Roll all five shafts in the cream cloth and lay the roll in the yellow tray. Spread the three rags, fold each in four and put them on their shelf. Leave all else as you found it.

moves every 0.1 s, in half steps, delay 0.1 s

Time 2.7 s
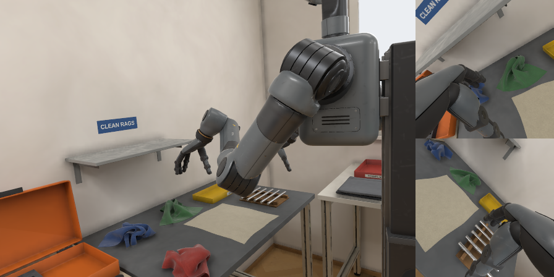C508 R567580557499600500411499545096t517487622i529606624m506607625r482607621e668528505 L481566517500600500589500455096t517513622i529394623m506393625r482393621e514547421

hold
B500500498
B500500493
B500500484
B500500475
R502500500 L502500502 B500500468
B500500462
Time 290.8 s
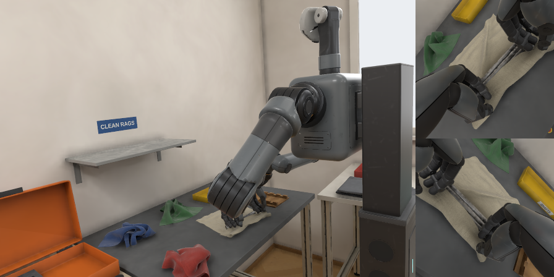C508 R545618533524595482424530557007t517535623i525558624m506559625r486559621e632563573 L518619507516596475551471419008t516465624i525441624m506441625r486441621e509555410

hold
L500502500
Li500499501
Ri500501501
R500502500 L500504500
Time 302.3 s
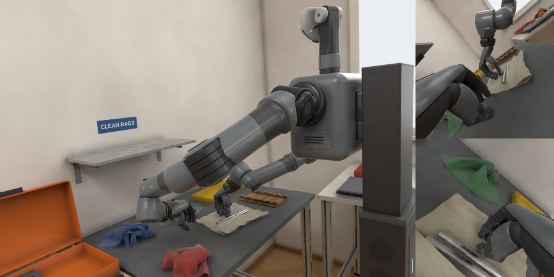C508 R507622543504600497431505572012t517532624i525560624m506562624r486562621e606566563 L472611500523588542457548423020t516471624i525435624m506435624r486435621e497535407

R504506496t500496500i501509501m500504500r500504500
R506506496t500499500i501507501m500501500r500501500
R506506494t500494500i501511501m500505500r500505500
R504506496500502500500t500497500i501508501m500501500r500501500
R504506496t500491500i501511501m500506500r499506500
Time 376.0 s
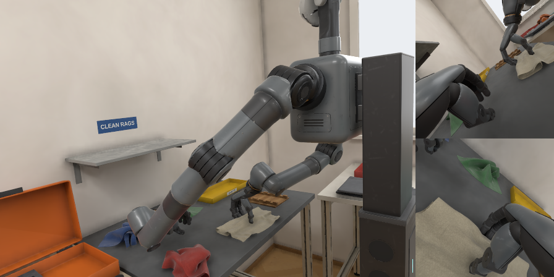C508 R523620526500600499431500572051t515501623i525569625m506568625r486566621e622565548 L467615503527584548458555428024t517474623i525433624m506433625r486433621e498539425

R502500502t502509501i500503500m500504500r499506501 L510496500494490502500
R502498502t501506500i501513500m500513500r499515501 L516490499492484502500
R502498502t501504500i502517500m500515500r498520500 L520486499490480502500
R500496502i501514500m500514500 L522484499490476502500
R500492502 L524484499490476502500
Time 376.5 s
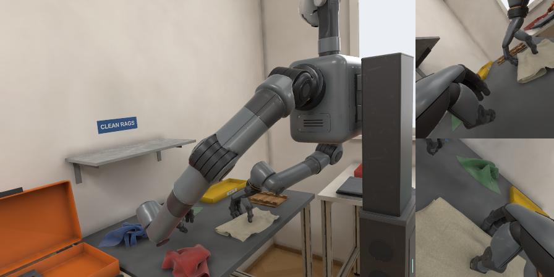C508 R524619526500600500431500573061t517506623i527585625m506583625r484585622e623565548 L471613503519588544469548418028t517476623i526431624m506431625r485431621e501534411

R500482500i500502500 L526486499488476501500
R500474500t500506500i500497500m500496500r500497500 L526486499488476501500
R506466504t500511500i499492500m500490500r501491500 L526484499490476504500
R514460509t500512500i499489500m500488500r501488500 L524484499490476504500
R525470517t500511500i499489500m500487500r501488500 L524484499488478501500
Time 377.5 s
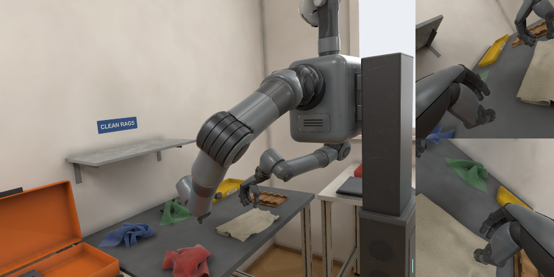C508 R537609535499600501430499572030t517523624i526569625m506569625r485570621e637562555 L484605502499596527509527404028t517476623i526431624m506431625r485431621e507521394

R543498530t500501500i500499500m500500499 L528500505490476500500
R543500530m500501500e545478524 L528504505490476500500
R541502528i500502500 L530508505490476498500
R537508524t500499500i500501500 L530510507490476496500
R521514515 L530512509490476496500
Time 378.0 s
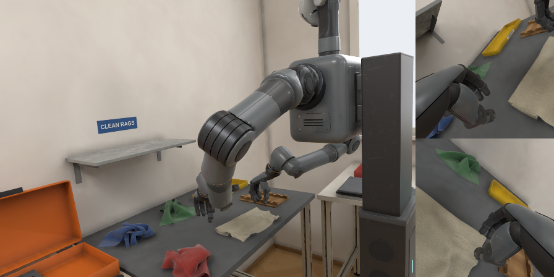C508 R548609543499600501430498572028t517524624i526569624m506569624r485569621e649557560 L492607503496599517534517408028t517476623i526431624m506431625r485431621e507522394

R508518506 L530512509490476496500
L532512507490476496500e499524514
R500504500 L530512507490476496500
L530512509490476496500
L532512507490476496500
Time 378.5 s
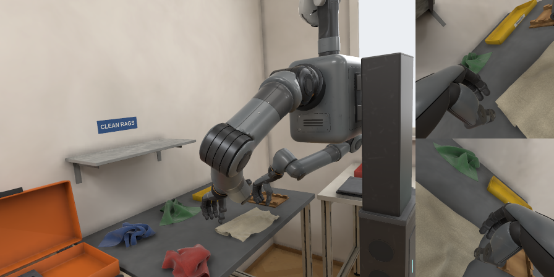C508 R549611543499600501430499572028t517524624i526569625m506569624r485569621e650557560 L500610505497600508553508416028t517476623i526431624m506431625r485431621e508529398

L530512507490478496500
L526512507492480498500
L520508507494484498500
L512506503496488498500
L506502502
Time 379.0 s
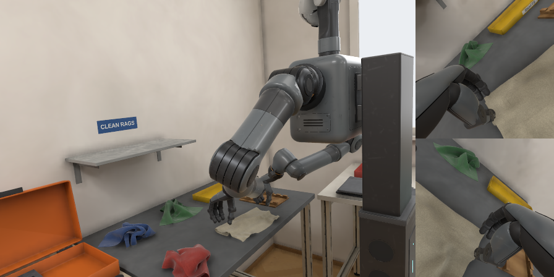C508 R549611543499600501430499572028t517524624i526569625m506569624r485569621e650557560 L506613506499600501567501426028t517476623i526431624m506431625r485431621e511538402

hold
hold
hold
R500512498500498500500 L500510498
R500522498 L502522494
R500526498 L502526492
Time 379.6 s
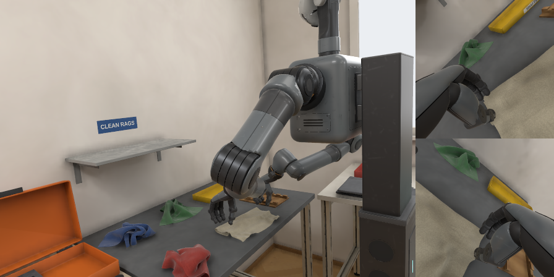C508 R549613543499600501430499571028t517524624i526569625m506569624r485569621e650557560 L506615506499600501568501426028t517476623i526431624m506431625r485431621e512539402

R500524498 L502526492
R500524498 L502526492
R500522498 L502520492500500502500
R500512498 L502512496
R500504500
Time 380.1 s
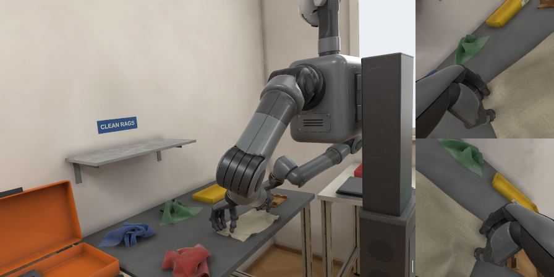C508 R549620543499600501430499571028t517524623i526569625m506569624r485569621e650558558 L507620504498600501568502426027t517476623i525432624m506431625r485431621e515541401

Li500498501
hold
Li500498501
hold
Li500497501
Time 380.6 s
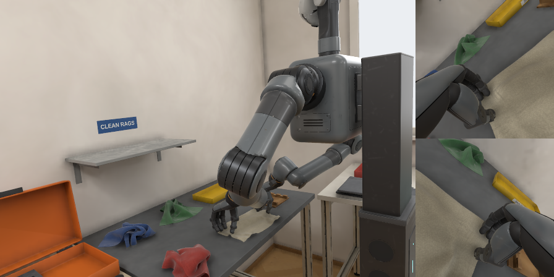C508 R549620543499600501430498571028t517524623i526569625m506569624r485569621e650558558 L507621504498600501568502426027t517476623i525432625m506431625r485431621e515541401

hold
hold
hold
hold
R500506500 L500508500
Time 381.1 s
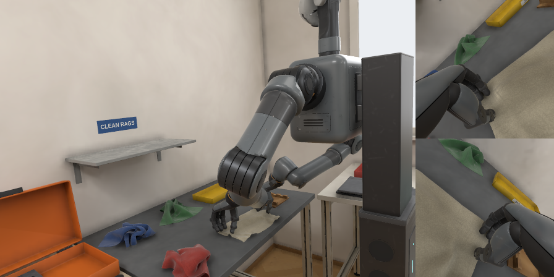C508 R549620543499600501430498571028t517524623i526569625m506569624r485569621e650558558 L507621504498600501568502426028t517476623i525431625m506431625r485431621e515541401

R500514500 L500512500
R500516500 Li500497500
R500512500
R500512502 L498506500i500496500
L498506500i500496501
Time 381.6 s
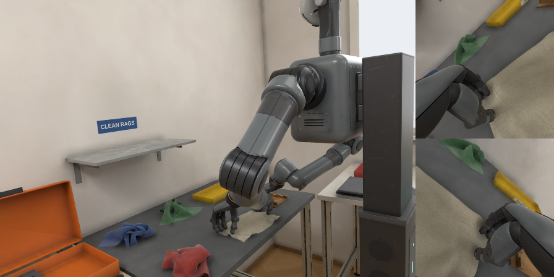C508 R548621542499600501430498571028t516524623i525569624m506569624r485569621e649558558 L507621504498600502568502426028t517476623i525432624m506431625r485431621e515542402

R500510502
R500508502 L498508500i500496501
hold
hold
hold
Rt501501501i500501501 L498500500498498498500i500495501
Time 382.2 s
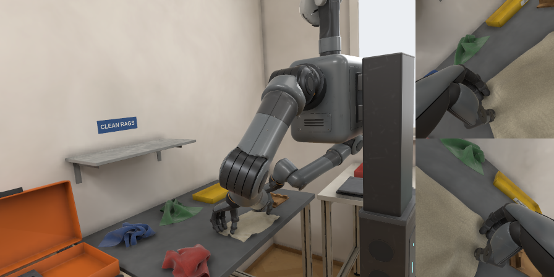C508 R548621543499600501430498571028t516524623i525569624m506569624r485569621e649558558 L507621504498600502568503426028t517476623i525432624m506431625r485431621e515542401

L496494498498494498500
L494496498498490500500
Rt502501500 L494500498498488500500i500499500
Ri500502500 L496502498498490500500i500503500
L500504500i500503499
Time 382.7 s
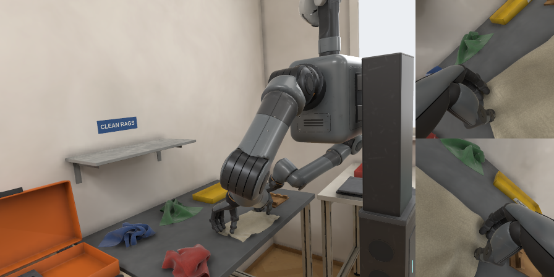C508 R548621543499600501430499571028t516524624i525568625m506569624r485569621e649558558 L506621503499600501573501432030t517476623i526428625m506431625r485431621e517543401

Rt502501500 Li500503499
Ri500502500
L498500502
Rt502502500
hold
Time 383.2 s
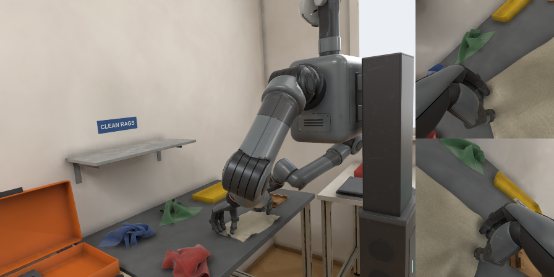C508 R548621543499600501430499571028t517524624i526569625m506569624r485569621e649558558 L506621503499600500574501432028t517476623i526431624m506431625r485431621e517543402

Rt502502499
L500504500
Ri500501500 L500510502
R502508500 L500514502
Rt501500500 L498512500
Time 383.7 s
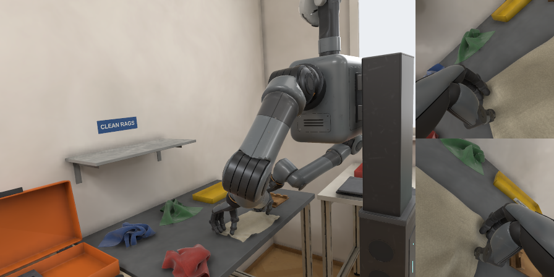C508 R548621543499600501430498571027t518525623i526569624m506569624r485569621e649558558 L506622504499600501574501432028t517476623i526431624m506431625r485431621e517544402

L498510500m500499500
Rt500499500r500498500 Li500499501
Rt500503500i500498500m500499500r500495500 L500508498
Rt500506499i500496499 Li500498501m500498501
Rt500507499m500498499 Lm500498501
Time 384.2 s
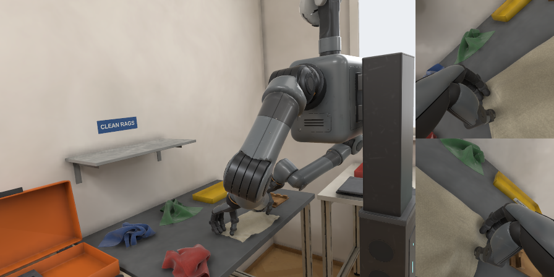C508 R548622543498600501430498571026t517527623i526569624m506568624r486566621e649558558 L506623504498600501574502432027t517476623i525432625m506432624r485431621e518544402

Rt500504500m500498500r500498500
Rt500501500i500499500m500499500 Lt499499501m500498501
Rt500499501r500498500 Li500498501
Ri500500501 Li500497501
Rt500505499i500496500m500498500 Lt500495500i500505500m500504500r501506499
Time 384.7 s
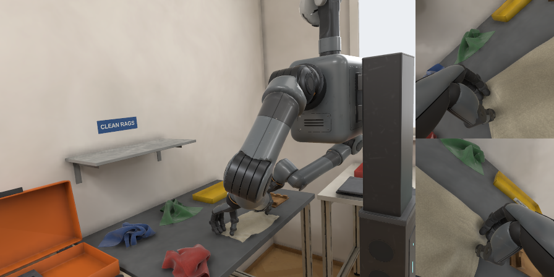C508 R548622542499600501430498571020t517530623i525567624m506567624r486563621e649558558 L506623504498600501574502432027t517475624i525432625m506431625r485431621e518544402

R500508502t501516495i499490498m500494499r500499500 Lt500493500i499506500m500505500
R500510502t503526490i499484495m500491498r500498500 Li499507500m500505500r501506500
Rt503523490i499485495m500492497r500497500 Lt500493499i499507499m500505500r500505500
R502508500500500500500t502516493i499488496m500494498r500497500 L500510498500500500500t500493499i499507499m500505500r500505500
Rt502514494m500495499r500497500 Lt500493499i499507499m500505500r500505500
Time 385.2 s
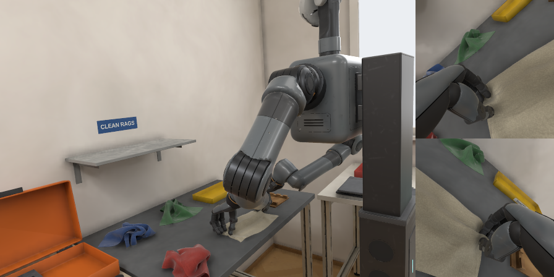C508 R548622543498600501430498571000t518545618i525560623m506560622r486560621e649558558 L506623504498600501574502432014t516469624i525438625m506438624r486439621e518544402

Ri499487496m500495499 Lt501498500r500505500
R502510500t502515493i499486495m500494498r500498500 L500510496498500498500i499506499m500505500r500505500
Rt502516493m500493498r500498500 Li499506499m500505500r500505500
Ri499486495 Li499506499m500505500r500505500
Ri499485495r500498500 Li499507500m500505500r500505500
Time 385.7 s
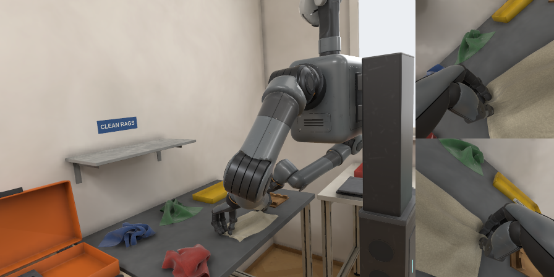C508 R548622543497600502430497571000t518545619i525559623m506559623r487557621e650558558 L506622504498600502573503432009t517468624i524443625m506443625r487447621e518544402

Rt502517492m500493497 Lt500498499m500499500r500505500
Ri499484494m500492497 Li499508498
Rt503518492r500499500 Lt501484495i499509496m500504498
L500510496t503473491i499514494m500508497
R504510498 Lt505466486i499518491m500511496
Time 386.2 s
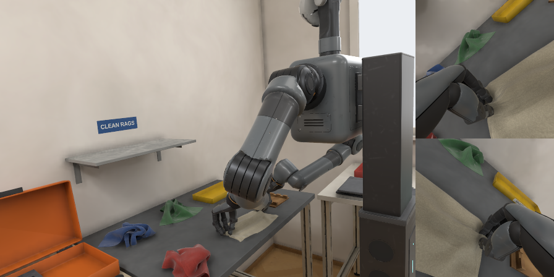C508 R548622543497600502430497571000t518545620i525559624m506558624r487555621e650558558 L506622504498600502574503432002t516465623i524448625m506445624r487452621e518544402

Lt505471487
R502510500i499483494r500499500 Lt505472487
Lt505472487i498519491m500508496
Rt503519491m500492497
Rm500492497 Li498520491m500509496
Rm500491497
Ri499483493r500499500
Lt506472487
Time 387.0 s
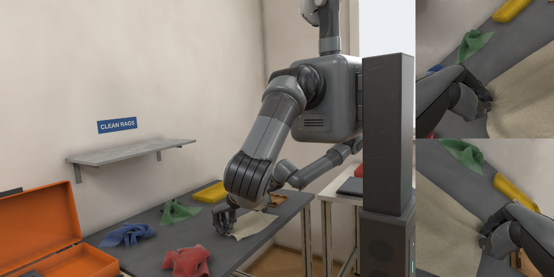C508 R548621543497600502430497571000t518544620i525559625m506557624r487554621e650558558 L506622504498600502573503432000t515461623i524448625m506447624r487452621e518544402

Rt503520490i499482493 Li498520491
R502508498 L500508496
R502504500 L500504498t506471487
R502500500m500491496 L500500498
R502496500 L500496498i498521490m500509495
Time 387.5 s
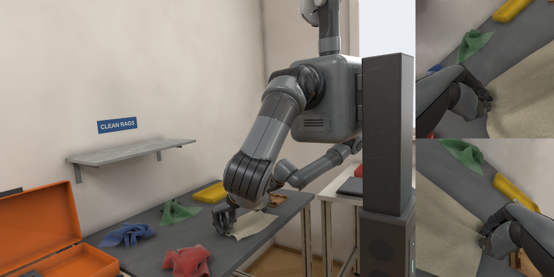C508 R548621543498600501430498571000t518545620i525558625m506557624r487553621e650558558 L506622504499600501574502432000t515460623i524448625m506447625r487452621e517544402

R500494500r500499500 L498492500t506471486m500510495
R500490502 L498490500
R498488502 L498488502
R498490502t503520491 L498490502
R498490500 L498490502
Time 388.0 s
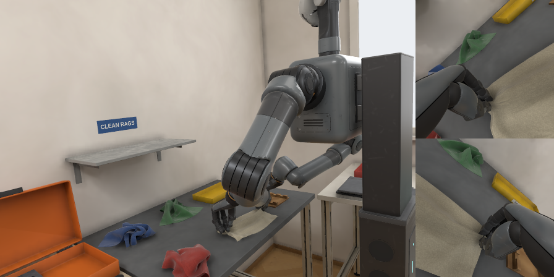C508 R548619543498600501430498571000t517545620i524558625m506556624r487552621e650558558 L506620504499600501574502432000t515460623i524448625m506448625r487452621e517543401

R500490500m500492496 L500488502
R500490502i499482492m500491496 L500488502
R500490502t504520490r500499500 L498490500
R498490500 L498490500
R498490500 L500490502
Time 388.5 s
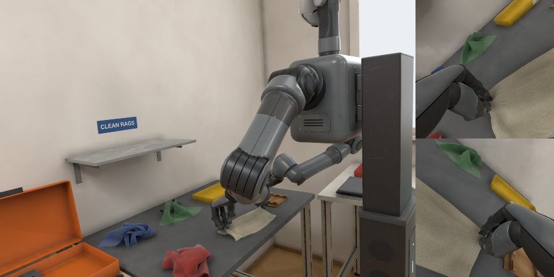C508 R548616543498600501430498571000t517546620i525559625m506556624r487551621e650558558 L506617504499600501574502432000t515460623i524448625m506448625r487452621e516542401

R498492502 L500492502
R500496502
R500498500
hold
hold
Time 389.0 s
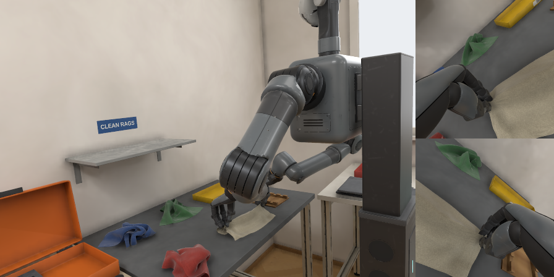C508 R548614543498600501430498571000t517546620i525559625m506556624r487551621e650558558 L506616504499600501574502432000t515460623i524448625m506448625r487452621e516542401

hold
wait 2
R500496502 L498496500
R498494504 L498494502
R496492504 L496492502
R496492504 L496492502
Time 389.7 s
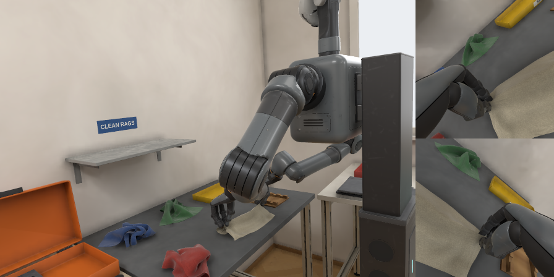C508 R547613544498600501430498571000t517546620i525559625m506556624r487551621e650558559 L505614505499600501574502432000t515460623i524448625m506448625r487452621e515541401

R496492504 L498492502
R498492504 L498492504
R498492504 L498492504
R498492504 L498492502
R496492504 L496492500
